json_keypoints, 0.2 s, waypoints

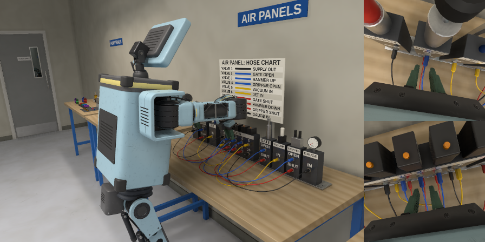R 561 2 981, 37 0 -93, 1 -100 1, 26. L 558 329 980, 38 1 -93, 1 -100 0, 26. Base. Camera -471 -1133 1471, 51 82 -24, 84 -54 -5
{"right": {"points": [516.8, 2.2, 1092.9, 560.6, 24.8, 981.1, 561.0, -20.9, 981.4]}, "left": {"points": [512.8, 328.5, 1091.4, 558.5, 306.4, 980.3, 558.2, 352.0, 980.4]}, "base": [0.0, 0.0, 0.000]}

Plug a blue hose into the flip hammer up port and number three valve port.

{"right": {"points": [487.3, -24.4, 1113.9, 531.5, -2.8, 1002.1, 531.0, -48.4, 1002.4]}, "left": {"points": [483.8, 330.7, 1113.4, 530.0, 309.5, 1002.3, 528.6, 355.2, 1002.4]}, "base": [-0.2, 0.0, 0.000]}
